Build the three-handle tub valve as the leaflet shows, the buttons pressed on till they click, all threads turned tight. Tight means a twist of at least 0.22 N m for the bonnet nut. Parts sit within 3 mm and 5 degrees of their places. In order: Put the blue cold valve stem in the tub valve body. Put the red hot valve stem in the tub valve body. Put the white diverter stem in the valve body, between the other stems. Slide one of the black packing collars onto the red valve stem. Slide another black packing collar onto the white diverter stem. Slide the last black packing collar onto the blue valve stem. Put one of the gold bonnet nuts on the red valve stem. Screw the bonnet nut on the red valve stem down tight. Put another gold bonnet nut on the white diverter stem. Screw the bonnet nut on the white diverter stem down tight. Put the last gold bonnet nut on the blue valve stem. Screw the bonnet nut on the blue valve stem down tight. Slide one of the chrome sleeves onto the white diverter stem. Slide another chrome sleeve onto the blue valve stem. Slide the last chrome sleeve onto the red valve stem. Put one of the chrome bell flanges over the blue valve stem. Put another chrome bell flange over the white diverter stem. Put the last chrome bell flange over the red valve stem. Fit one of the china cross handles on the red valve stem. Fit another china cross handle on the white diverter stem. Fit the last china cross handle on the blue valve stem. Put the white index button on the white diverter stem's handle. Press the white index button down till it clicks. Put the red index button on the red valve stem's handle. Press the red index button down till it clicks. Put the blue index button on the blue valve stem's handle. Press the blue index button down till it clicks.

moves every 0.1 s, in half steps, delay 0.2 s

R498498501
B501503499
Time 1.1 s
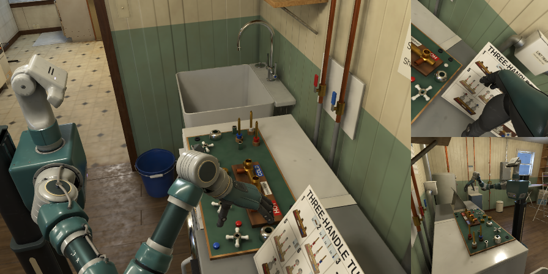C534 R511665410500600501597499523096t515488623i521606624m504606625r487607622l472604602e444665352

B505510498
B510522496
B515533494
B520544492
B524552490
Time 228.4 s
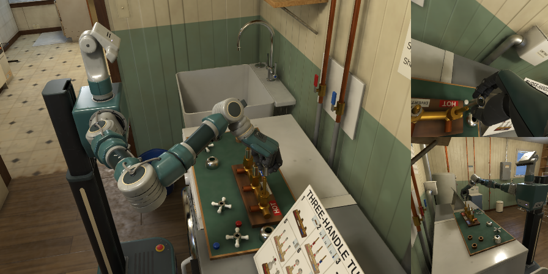C534 R533672468505600498595495470014t515531624i524560625m506561625r490543556l478542551e448645420

hold
hold
R494502501
R491504503
R491508503
R496508501
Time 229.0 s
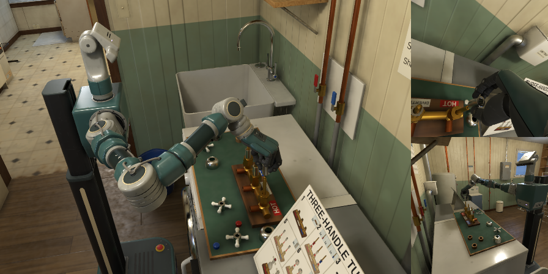C534 R533672469505600498595495470014t515531624i524559625m506561625r490543556l478542551e448645420

R498516502502500500500
R498522502
R498532502
R498538502
R495548503
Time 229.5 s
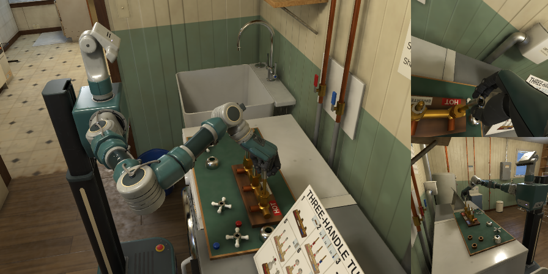C534 R533676469505600499595495470014t515531624i524559625m506561625r490543556l478542551e448646420

R495554503
R497552504
R497546504
R497534504
R495524503
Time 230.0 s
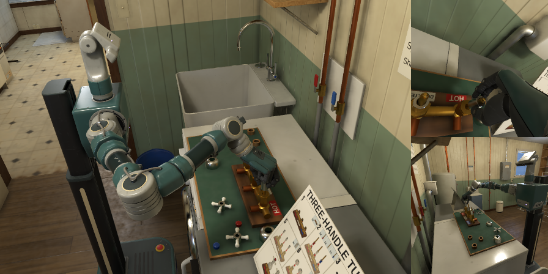C534 R533688469505600499595495470014t515532624i524560625m506561625r490543556l478542551e446650419

R497510504t502512496
Rt502514496i498491497m500493497
hold
hold
Rt501507499i499496499m500497499
Rt501500500i501500500m499500500
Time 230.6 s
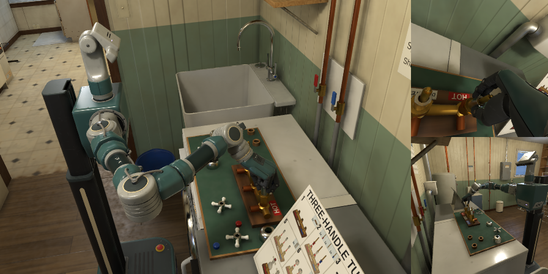C534 R533693469505600499595495470014t514532624i524559625m506561625r490543556l478542551e446651418

Rt500499500i500501500m500501500
Rt500498500i500502500m500501500
R498500502t500498500i499502500m500502500
Rt500497500i500503500m500502500
Rt501496500i500506500m500506500r500500503l501498502
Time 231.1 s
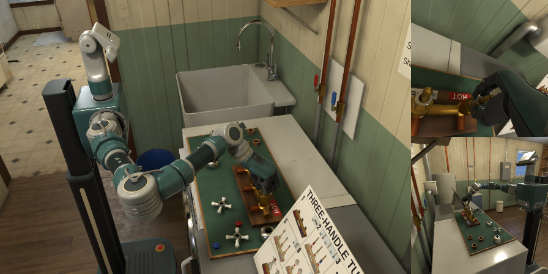C534 R533693469505600499595495470018t514530625i525562626m506563626r490543556l478542551e446651418

Rr500499504l500499503
Rm500503500r500497505l501498506
Ri499502500r500498505l500499503
Rr500500504l501498503
Rr500501503l501499503
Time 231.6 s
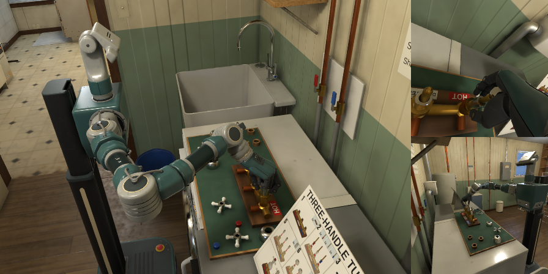C534 R533693469505600499595495470028t515526625i524568626m506569626r490541561l478540555e446651418

R498488502t500495500i500504500m500504500r500500502
R498468502t500490500i500510500m500510500r500500502l500500502
R498444502t500485500i500515500m500515500
R498426502t500483500i500516500m500516500r500500501l500500501
R498410502i500511500
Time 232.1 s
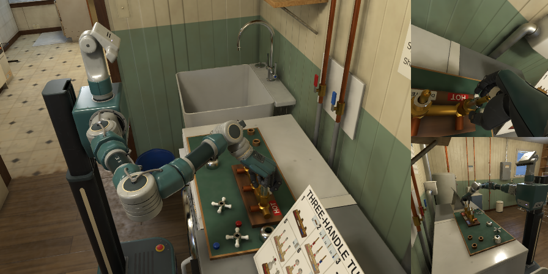C534 R533689469505600499595495470041t515519625i524575626m506575626r490541565l479539559e446651419

R498398502500498500500
R486410522500494500500e511470510
R465446557500492500500e511472510
R446486585498492500500e516482513
R441514594500494500500
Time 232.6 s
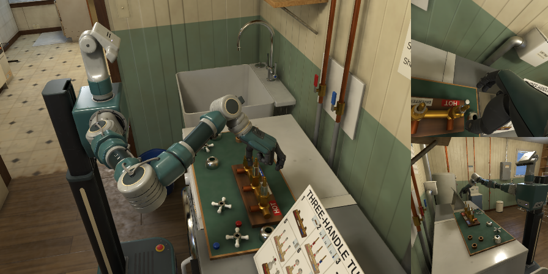C534 R531668471505600499596495473069t515505625i524588626m506588626r490541566l479539559e448645420

R443530592500494502500
R444540588500492502500
R444546587500492502500
R446550585502492502500
R449556583502492502500
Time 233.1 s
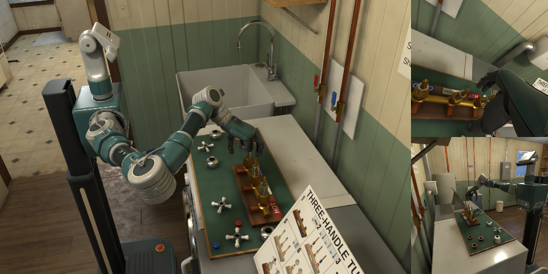C534 R518674493505600499598495479069t515504625i524588626m506588626r490541566l479539560e454643424

R449558581500492500500
R449560581500492500500e546506542
R449562581500492502500
R449562579500492502500
R449562579500492502500
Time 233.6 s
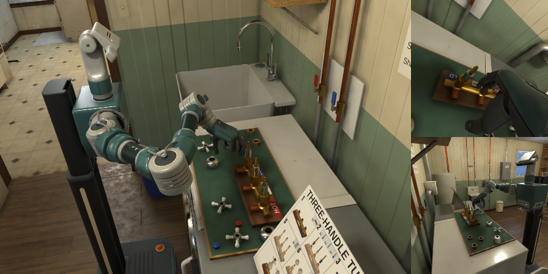C534 R505688514504600500599496485069t515504625i524588626m506588626r490541566l479539559e465644433

R452560578502494500500
R454556574502494500500
R460548565500494502500
R466536551500494502500
R477522533500496500500
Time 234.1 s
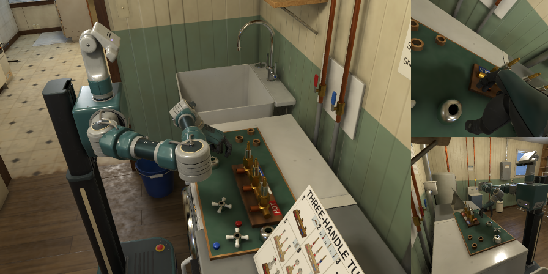C534 R494703532503600500600497491069t515504625i524588626m506588626r490541566l479539559e479649451

R487510516
hold
hold
hold
hold
R502516502
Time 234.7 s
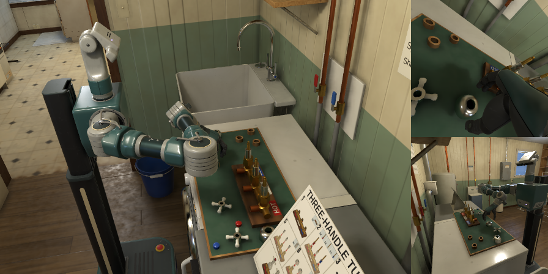C534 R490707538503600500600497493069t515504625i524588626m506588626r490541566l479539560e484652459

R502534500498500502500t500502500i500499500m500499500
R502546500t500504500m500498499
R500542502t500501500m500499500
R498532502t500504500i500498500m500497500
R496522501t500499500i500499500m500501500
R498512502
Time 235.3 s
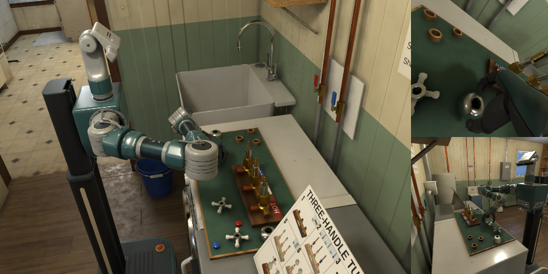C534 R491715538502600500600498493065t515507625i524588626m506587625r490541566l479539560e484657460

Ri500501500
hold
Rt500502500i500498500m500497500
Rt500504500i500496500m500495500
Rm500495500
Rt500504500i500496500m500495500
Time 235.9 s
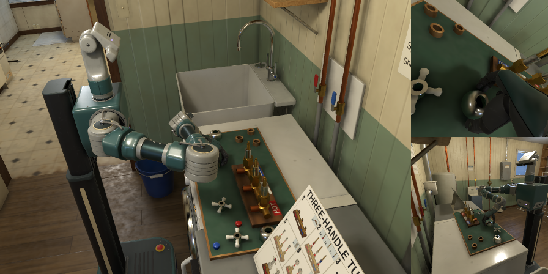C534 R491718538502600500600498493066t515506625i524587626m506587625r490541566l479539560e484658460

Rt500504500i500496500m500495500
Ri500495500m500495500
Rt500504500i500495500m500495500
Rt500499500i500495500m500495500
Rt500502500i500499500m500499500
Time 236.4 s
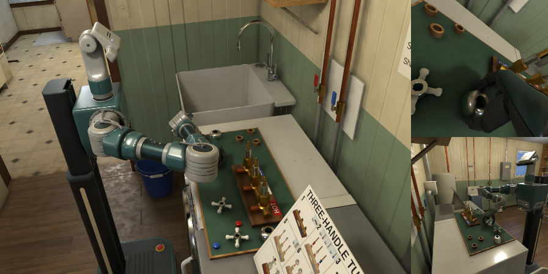C534 R491718538502600500600498493053t515512625i523580626m506579625r490541566l479539560e484658460

Rt501510499i500497499m500497499r500500499l500501499
Rt501518498i500495499m500495498r500500497l501500497
Rt501519498i499493499m500493498
R498498502t501519497i499490499m500490498r500500497l501501497
R498486502t501518497i499489499r500500497l501500497
R500474500
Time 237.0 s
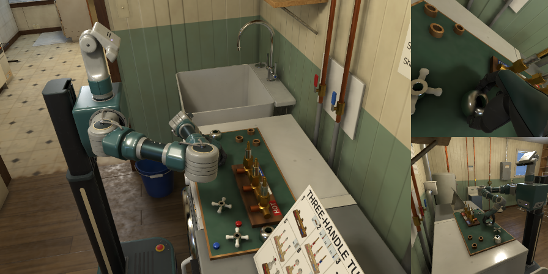C534 R491718538502600500600498493049t515514624i524578625m506578625r490541563l479539557e484658460

R511462494r500500497l500500498
R522456487
R535440481i499491498r500501497l500501498
R542426478
R548412475
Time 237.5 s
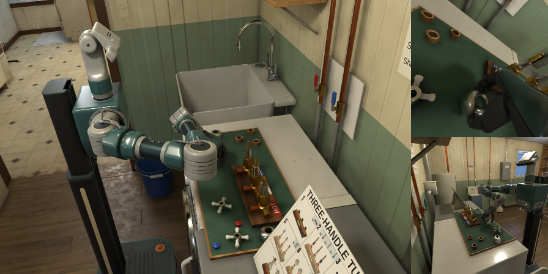C534 R493712537502600500600498493048t515513624i524577626m506577625r490541560l479540554e483654457

R553404474i499491499r500501498l500501499
R553400472e471450463
R555398470
R555400470
R559406469500502498500
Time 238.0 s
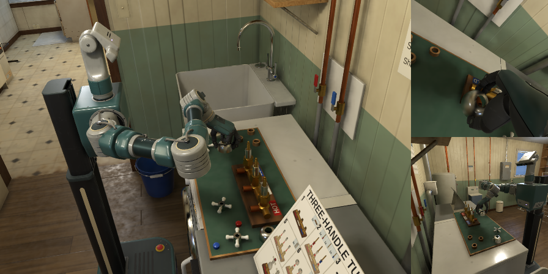C534 R505690530502600499600498493049t515514624i524577625m506577625r490542557l479541552e477643448

R564426465
R566450464
R551492471
R529522484
R509528495
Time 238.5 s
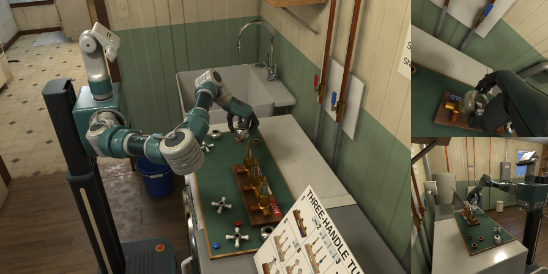C534 R521670521502600499600498493048t515514624i524577625m506577625r490542556l479541551e472637444

hold
hold
hold
hold
R498510502
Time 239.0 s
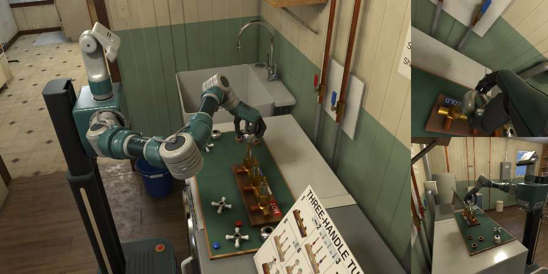C534 R525674519502600499600498493048t515514624i524577625m506577625r490542556l479541551e472639442

R496522501
R496536501
R496544501
R498552502
R496556501
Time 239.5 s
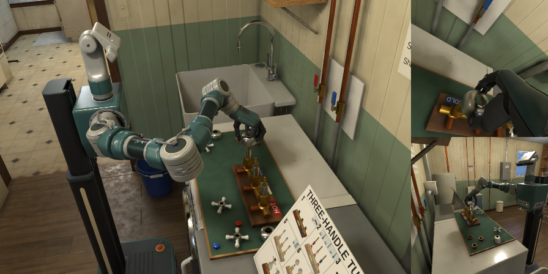C534 R525679519503600499600497493048t515514624i524577625m506577625r490542556l479541551e472641442

R496552501
R498548502
R497538504
R498532502
R498530502
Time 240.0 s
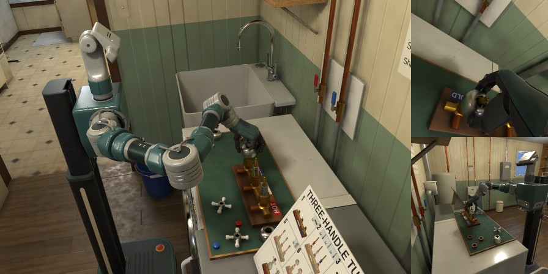C534 R525692519503600499600497493048t515514624i524577625m506577625r490542556l479541551e472646441

R498532502e499510496
R498530502e500506500
R498524502
R498516502
R498510502
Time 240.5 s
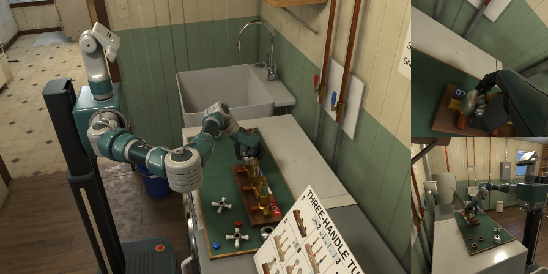C534 R525700519503600499600497492048t515514624i524577625m506577625r490542556l479541551e473649441

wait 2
Rt501514498i499493499m500493498r500501499
Rt500505500i500498500m500498500
Rt500499500i500501500m500501500r500499500
Rt500499500i500502500r500499500
Rt500499500i500502500m500502500
Rt500498500i500502500m500502500
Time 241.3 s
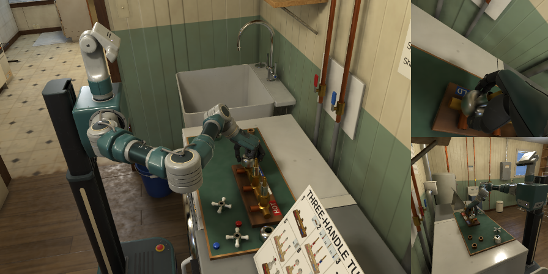C534 R525701519503600500600497493051t515512624i524578626m506578626r490542556l479541551e473650441

Rt500495500i500506500m500507500r500500502l500499501
Ri500505500r500499504l500499504
Rt500499500l500499503
Rm500501500r500499506l501499506
R498496502t500498500i500503500m500503500
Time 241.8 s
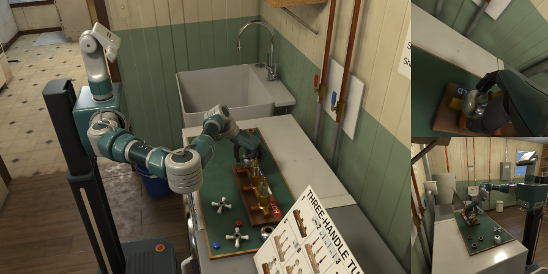C534 R525702519503600499600497493062t515507624i524584626m506585626r491541559l478540554e473650441

R498480502t500497500i500504500m500504500r499500504
R498458502l500500502
R498434502500500500500r500500502
R497420504
R491414519
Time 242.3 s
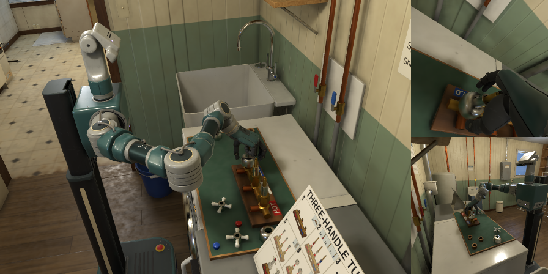C534 R525697519503600500600497493068t515505624i524588626m506589625r490540565l479539559e472649441

R484420538500498500500
R472450566
R463484585500498500500
R455512596
R457524597500498500500
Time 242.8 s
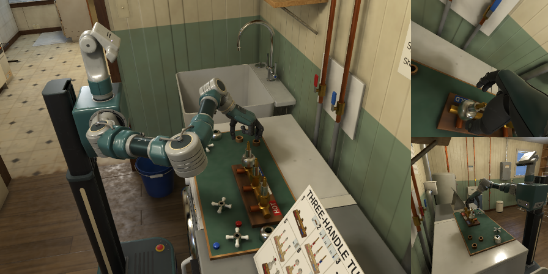C534 R521680527502600500600498493069t515505624i524588626m506589625r490540566l479539560e475641446

R457532595500496500500
R457534593
R458538591500498500500
R458542591500498500500
R458544591
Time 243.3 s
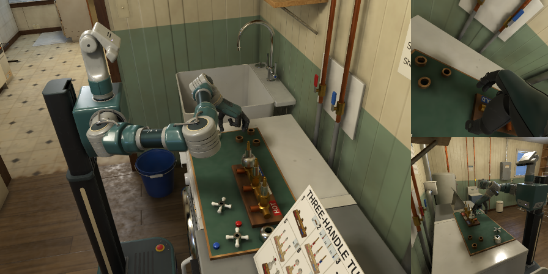C534 R511687551503600500600497496069t515505624i524588626m506589625r490540566l479539560e485640466

R460544589500498500500
R460546589500496500500
R460546587
R461546583
R464542575500498500500
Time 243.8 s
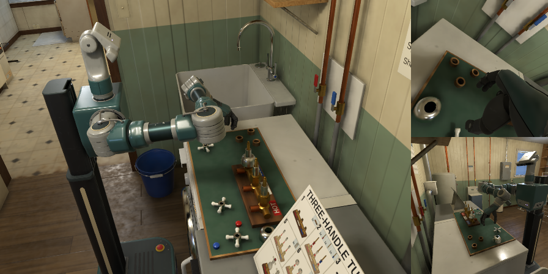C534 R501698573502600500600498498069t515505624i524588626m506589625r490540566l479539560e490645489

R470536562
R479526545
R488514524
R495504509502498500500
hold
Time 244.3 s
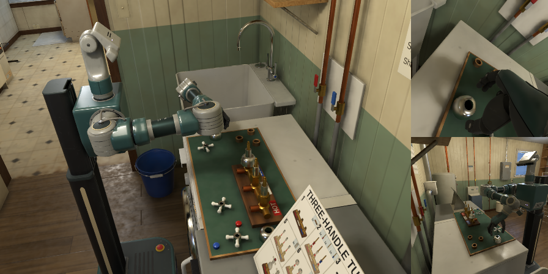C534 R494707589502600500600498499069t515505624i524588626m506589625r490540566l479539560e489650508

hold
hold
R498500500
R498502498
hold
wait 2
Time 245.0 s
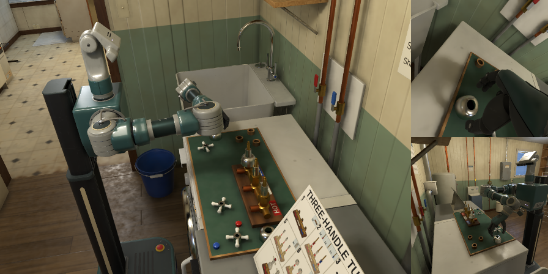C534 R494707589502600501600498500069t515505624i524588626m506589625r490540566l479539560e489650508

R500516500498500498500
R500534500
R498544502t500506500i499498500m500497500l500500499
R498540502t500501500i500499500m500498500l501500500
R498532502t500506500i500497500m500497500r500500499l500500499
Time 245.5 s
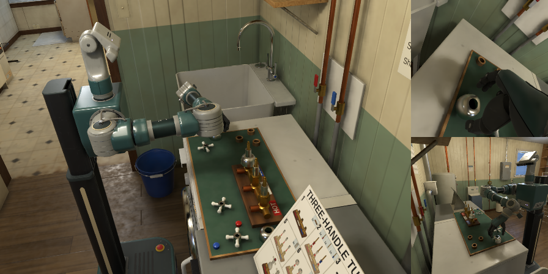C534 R494712589503600500600497500069t515505624i524588626m506589625r490540566l479539560e489652509

R498522500t500498500i500500499m500501500r499500500l500500501
R498510500i500501500m500501500
Ri500501500m500501500r500500501
hold
Rt500503500i500496500m500497500
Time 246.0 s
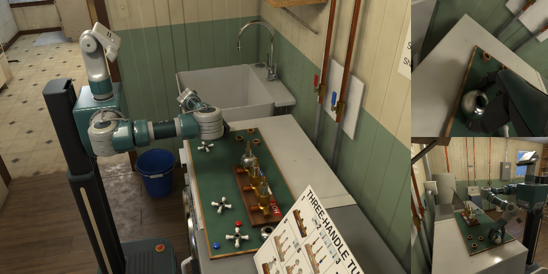C534 R494718589503600500600497500066t515507624i524588625m506587625r490540566l478539560e489656509

Rt500505500i500495500m500495500
Ri500495500m500495500
Rt500504500i500495500m500495500
Rt500504500i500495500m500495500
Rt500504500i500495500m500495500
Rt500504500i500495500m500495500
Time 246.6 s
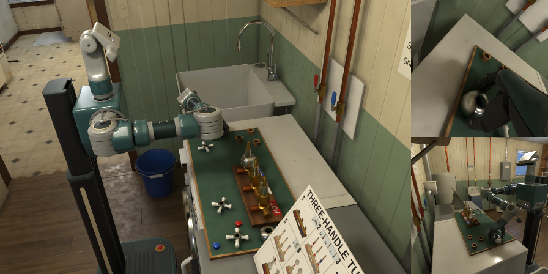C534 R494718589503600500600497500055t515511624i524581625m506581626r490540566l479539560e489656509

Rt500499500i500501500m500495500
Rt501506500i500498500m500498499r500500499l500500499
Rt501513498i499495499m500496498r500500497l501500497
R498498502t501520497i499491499m500493498
R498488502t501518497r500500497
R498474500t501518497i499490499m500490498r500500497l501500497
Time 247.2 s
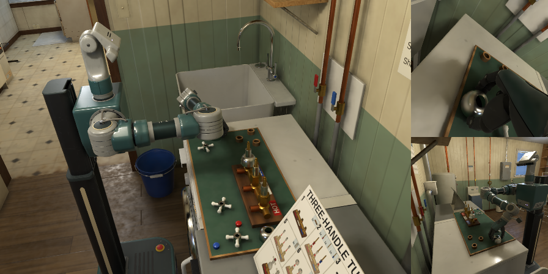C534 R494718589503600500600497500050t515513625i524578625m506578625r490540565l479539559e489656509

R502462488i499489499r500500497
R508456477500502500500r500500497
R515450458r500500497l500500498
R519444444500502500500
R523440429500504500500m500491498r500501497l500500498
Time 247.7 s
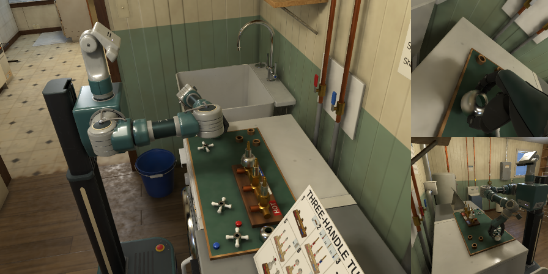C534 R495712587503600500600497499048t515514624i524578626m506577625r490540561l480539555e489652507

R526438421
R529438415
R529438415498502500500r499501499l500501499
R529442413
R529444413500504500500
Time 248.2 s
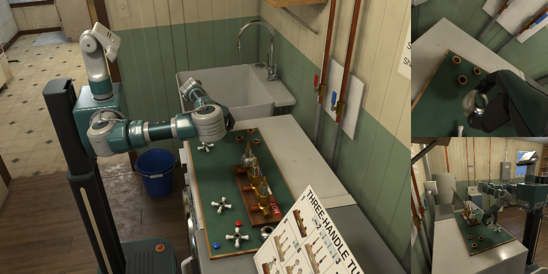C534 R501697569503600500600497497048t515514624i524578626m506577625r491541557l479539553e490643487

R529446413t500518497r500501499l500501499
R530448412
R530448412498502500500
R532450410498504500500
R532454410
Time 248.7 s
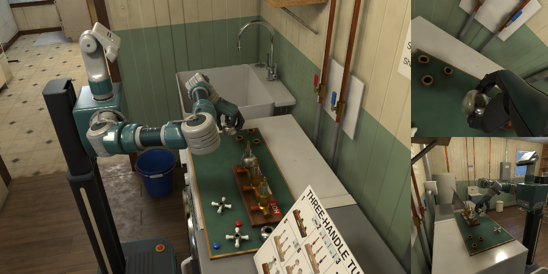C534 R510683547503600500600497495048t515514624i524578626m506577625r490542556l478541551e484637464

R532458408500504500500
R533462406
R533466404
R533472404498502500500
R531478404498504500500
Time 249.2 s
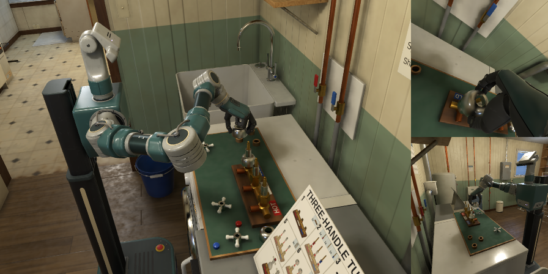C534 R518672523502600500600498492048t514514624i524578626m506577625r490542556l478541551e473636444

R530494408
R529510415500504498500
R522524437
R513528457t502518497i499491498r500501500l500501500
R505520481
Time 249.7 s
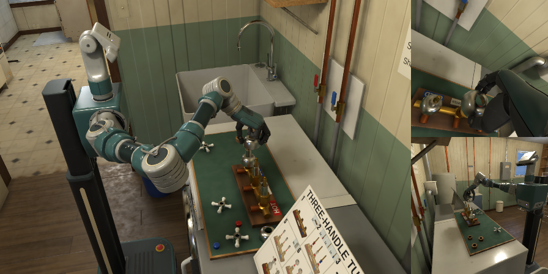C534 R527669499503600499599497490048t514514624i524578626m506577625r490542556l478541551e461641430

hold
hold
hold
hold
hold
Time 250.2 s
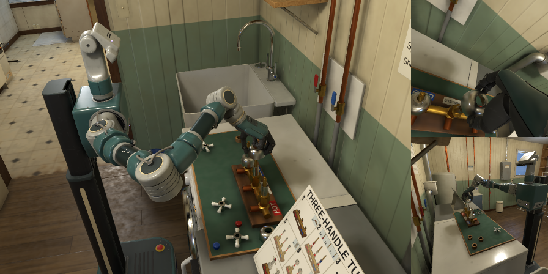C534 R529673493503600499599497489048t515514624i524578625m506577625r490543556l478542551e458643427

R497496504
hold
hold
R495498503
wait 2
R498512500
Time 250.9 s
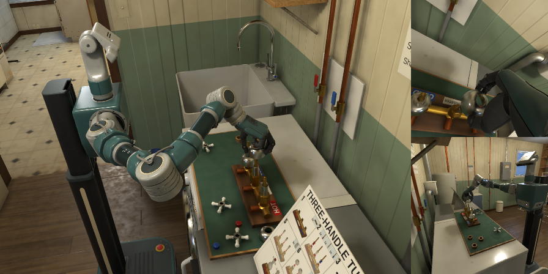C534 R529673494503600499599497489048t515514624i524578625m506577625r490543556l478542551e458643427

R498526498
R498540498
R498544500
R496552501
R495554503
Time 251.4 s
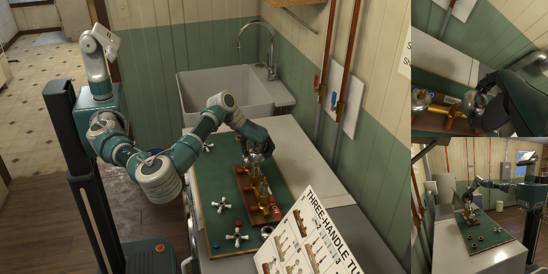C534 R529678493503600499599497489048t515514624i524578625m506577625r490543556l478542551e458645427

R497552504
R498546502e496508497
R498538502e496504497
R498530502e498510498
R497530504e498512498
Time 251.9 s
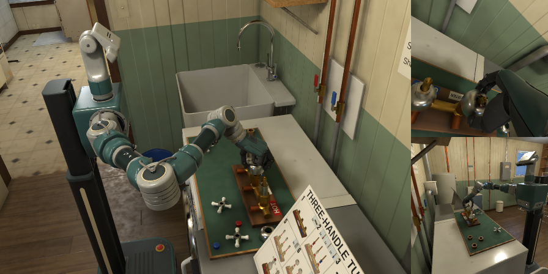C534 R529691493503600499599497489048t515514624i524578625m506577625r490543556l478542551e457649426

R498532502
R498530502
R498522502
R497516504
R498510502
